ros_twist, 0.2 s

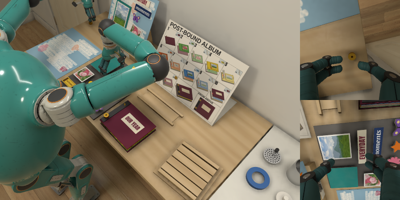R 426 -74 99, 1 0 -100, -99 10 -1, 74, tips 0 -46 146, 12 45 146, -12 45 147. L 657 393 41, 0 -1 -100, 36 93 -1, 32, tips 0 26 130, 12 -24 130, -12 -24 130. Base. Camera -100 -769 963, 46 41 -79, 67 -74 1

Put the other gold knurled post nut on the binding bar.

right_twist: {linear: {x: 0.000, y: 0.000, z: 0.000}, angular: {x: 0.00, y: 0.00, z: 0.00}}
right_gripper: {position: 0.075}
right_thumb: {thumb_x: 0.000, thumb_y: 0.000, thumb_z: 0.000}
right_index: {index_x: 0.000, index_y: 0.000, index_z: 0.000}
right_middle: {middle_x: 0.000, middle_y: 0.000, middle_z: 0.000}
left_twist: {linear: {x: 0.001, y: 0.006, z: -0.027}, angular: {x: 0.00, y: 0.00, z: 0.00}}
left_gripper: {position: 0.033}
left_thumb: {thumb_x: 0.000, thumb_y: 0.000, thumb_z: 0.000}
left_index: {index_x: 0.000, index_y: 0.000, index_z: 0.000}
left_middle: {middle_x: 0.000, middle_y: 0.000, middle_z: 0.000}
cmd_vel: {linear: {x: 0.000, y: 0.000}, angular: {z: 0.00}}
